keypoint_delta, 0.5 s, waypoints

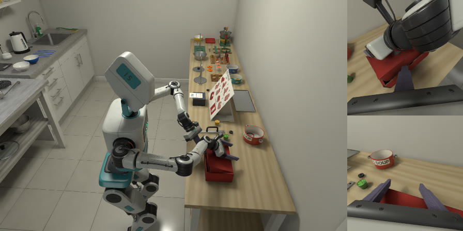R 387 1087 1035, 80 56 22, 17 14 -98, 100. L 193 1072 1027, 52 75 -41, -61 -1 -79, 0. Base. Camera 1166, 0 61 80, 100 0 0

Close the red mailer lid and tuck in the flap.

R487466488493527484475522481 L470463587494512503545483555 B500500500
